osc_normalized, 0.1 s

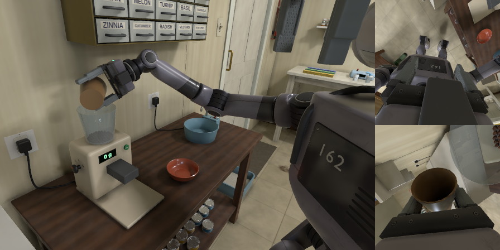R 649 -367 1080, 76 54 -36, -40 -4 -91, 71. L 277 -33 1258, 0 0 -100, 0 -100 0, 94. Camera 490 253 1282, -18 -89 -43, -98 16 7

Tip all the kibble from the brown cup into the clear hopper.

[0.002, -0.011, 0.006, 0.080, 0.009, 0.000, -0.31, 0.000, 0.000, 0.000, 0.000, 0.000, 0.000, -1.00]
